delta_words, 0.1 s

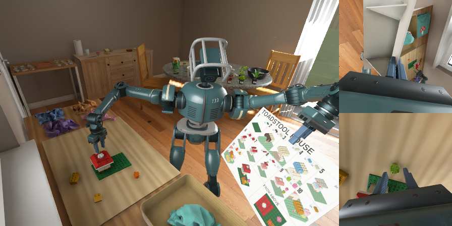R -393 764 870, 0 100 0, 36 0 93, 42. L 451 398 517, -49 87 -8, -85 -50 -15, 3. Base. Camera 828, 2 50 87, 100 -3 0

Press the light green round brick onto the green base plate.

R right 0 tipaway 0 L up 1 tipaway 0 close 3 B500500500
